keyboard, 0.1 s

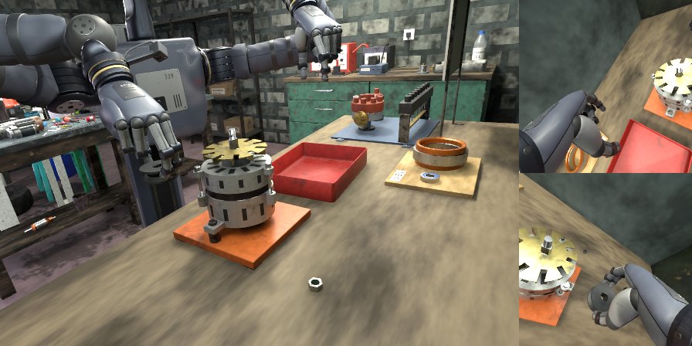R -177 167 484, 0 100 0, 70 0 -71, 50, tips 15 14 124, 24 79 125, 6 79 125, -10 42 56, -22 42 51. L 108 71 709, 0 100 0, -40 0 92, 45, tips 15 -6 125, 15 -87 125, 6 -44 74, -10 -40 66, -21 -39 60. Camera 345, -3 37 93, 100 9 0

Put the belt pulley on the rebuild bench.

R> a5 f11 s4 e1 x14
